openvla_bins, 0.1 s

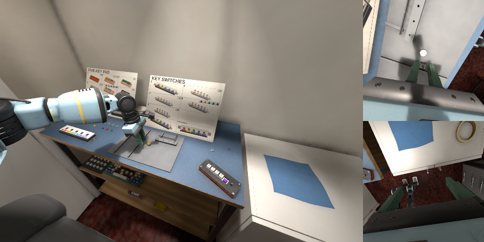R 454 169 227, 0 80 60, 95 19 -25, 110. L -193 95 594, 14 81 57, -18 59 -79, 22. Base. Camera 471, 0 -80 -60

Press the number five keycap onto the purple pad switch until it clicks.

128 128 128 128 128 128 255 128 129 129 128 128 128 52 128 128 128
